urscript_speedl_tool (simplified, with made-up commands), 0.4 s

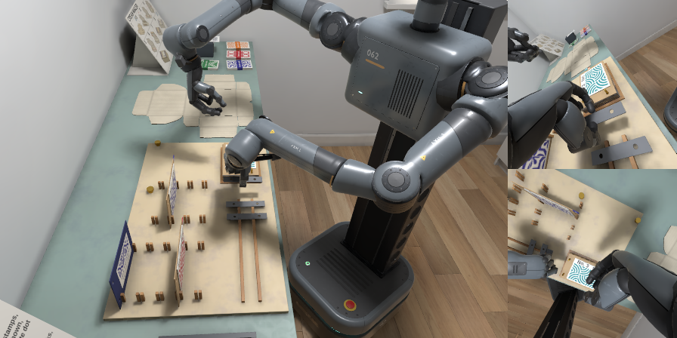R -86 584 968, 84 50 -19, -50 86 9, 14, tips 17 32 124, 25 62 125, 6 62 125, -13 40 66. L -14 739 817, 2 100 0, 26 0 -97, 8, tips 16 -29 108, 25 -60 109, 6 -45 64, -14 -43 56. Base. Camera 814, 2 65 76, 100 -3 0

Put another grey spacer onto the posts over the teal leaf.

right: speedl(in_tool([0.238, -0.035, -0.014, -0.60, 0.06, -0.22]), a=5)
right: rq_move(217)
right: set_thumb([0.000, 0.000, 0.000])
right: set_index([0.000, 0.000, 0.000])
right: set_middle([0.000, 0.000, 0.000])
right: set_ring([0.000, 0.000, 0.000])
left: speedl(in_tool([0.023, -0.147, 0.010, 0.00, 0.02, -0.02]), a=5)
left: rq_move(255)
left: set_thumb([0.000, 0.000, 0.000])
left: set_index([0.000, 0.000, 0.000])
left: set_middle([0.000, 0.000, 0.000])
left: set_ring([0.000, 0.000, 0.000])
set_base([0.000, 0.000, 0.000])
